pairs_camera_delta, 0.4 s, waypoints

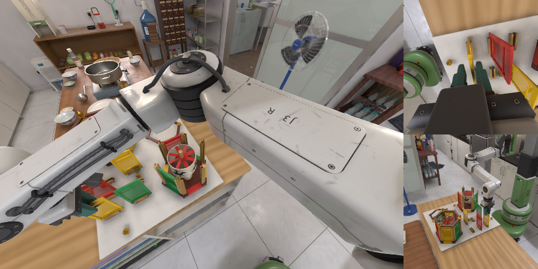R -323 206 387, -1 62 78, -51 -67 54, 22. Base. Camera 1406, 0 -62 -78

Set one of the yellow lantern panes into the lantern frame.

position x=+0 y=+0 z=+0 grip=-22 | base forward=+0 left=+0 turn_left=+0.0
